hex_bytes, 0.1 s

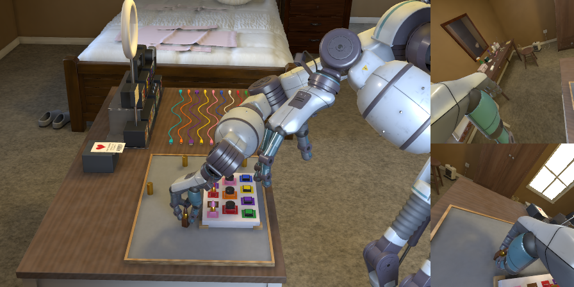R -74 917 1291, 0 100 0, -89 0 45, 4, tips 22 41 154, 23 78 156, 9 54 93. L 155 530 937, 0 100 0, 74 0 67, 119, tips 22 14 152, 30 -130 154, 6 -130 154. Camera 962, 1 46 89, 100 -2 0

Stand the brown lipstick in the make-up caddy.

7F27F47BB7FE8017E3FFF80D84F7E780D7BD7ED8007F37E6800800800800800800000800800800800800800800800800
